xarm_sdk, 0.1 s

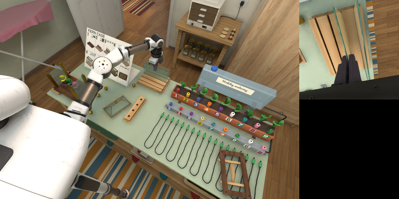R 892 -213 128, 0 -1 -100, 98 -21 0, 2. Base. Camera 118 -395 916, 54 15 -83, 29 -96 1
arm.set_servo_cartesian([892.0, -213.4, 127.7, -179.9, 0.5, 77.8])
arm.set_gripper_position(18)
base.move(0.0, 0.0, 0.0)

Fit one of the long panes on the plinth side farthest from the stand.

arm.set_servo_cartesian([892.1, -213.7, 127.7, -179.9, 0.3, 77.8])
arm.set_gripper_position(1)
base.move(-0.1, -0.1, 0.0)
